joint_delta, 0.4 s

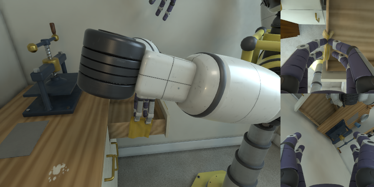R joints 159 10 -122 81 -27 60 136, 654 87 1360, 39 42 -82, -20 91 36, 202, tips 29 -117 235, 29 116 235, -29 116 235, -29 -116 235. L joints 120 52 -119 128 -87 79 27, 552 357 806, 10 11 -99, 71 -71 0, 1, tips 29 14 235, 29 -12 236, -29 -33 235, -29 33 235. Torso joints 482. Camera 82 948 1350, 56 -69 -46, -78 -62 -1

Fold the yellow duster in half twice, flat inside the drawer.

R500500500500500499500500t500500500i500500500m500500500r500500500 L502489495517469506533499t500491497i500514494m500500500r500500500
